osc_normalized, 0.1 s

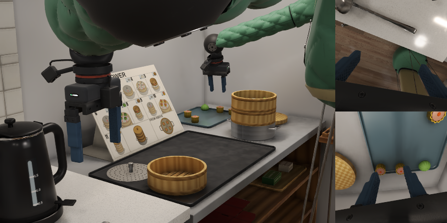R 696 -794 134, -1 -23 -97, 100 -1 -1, 46. L 482 406 265, 0 0 -100, 0 -100 0, 110. Base. Camera 2 1055 529, 44 -86 -25, -89 -45 -1

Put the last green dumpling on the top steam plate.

[0.118, -0.118, -0.065, -0.029, -0.001, -0.049, 0.17, 0.000, 0.000, 0.000, 0.000, 0.000, 0.000, -1.00, 0.000, 0.000, 0.000]
